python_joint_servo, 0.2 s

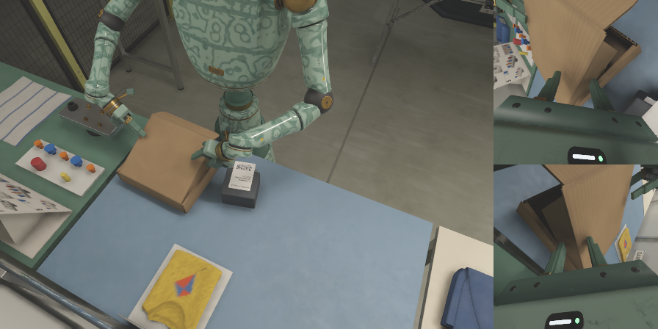R joints 16 46 -39 87 114 -67 -142, 377 -212 116, 7 73 -68, 27 65 71, 40. L joints 19 27 -42 91 87 -69 -117, 391 57 124, 8 -71 -70, -29 66 -70, 55. Torso joints 515. Base. Camera 900 502 1060, -49 -26 -83, -43 90 -3
right.servo_j([0.272, 0.808, -0.676, 1.515, 1.992, -1.174, -2.474])
right.gripper.move(0.040)
left.servo_j([0.326, 0.466, -0.724, 1.589, 1.524, -1.196, -2.046])
left.gripper.move(0.055)
torso.move(0.515)
base.move(0.000, 0.000, 0.000)

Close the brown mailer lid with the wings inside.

right.servo_j([0.272, 0.810, -0.675, 1.513, 1.994, -1.177, -2.478])
left.servo_j([0.308, 0.493, -0.720, 1.657, 1.478, -1.190, -1.929])
